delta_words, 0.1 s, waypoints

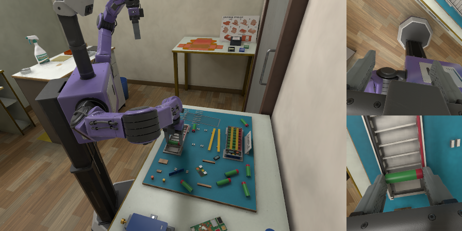R -27 666 696, 0 100 0, 96 0 -30, 61. L -197 229 1033, 0 100 0, 19 0 -98, 94. Base. Camera 723, -3 59 81, 100 5 0

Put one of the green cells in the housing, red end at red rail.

R down 6 away 1 tipaway 0 close 9 L right 0 B500500500
